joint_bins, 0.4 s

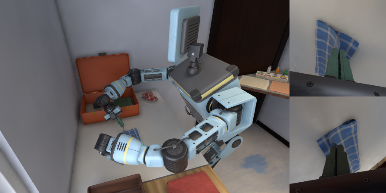R joints 116 25 -98 66 123 -89 -47, 537 -121 66, -45 31 -84, -88 1 48, 2. L joints 110 24 -86 63 114 -96 -47, 545 130 67, -46 -31 -83, 88 0 -48, 2. Torso joints 369. Base. Camera 583 745 773, -20 -84 -50, -97 26 -3

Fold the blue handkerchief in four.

124 108 116 98 125 121 114 0 124 107 120 92 118 120 108 1 128 128 128 128
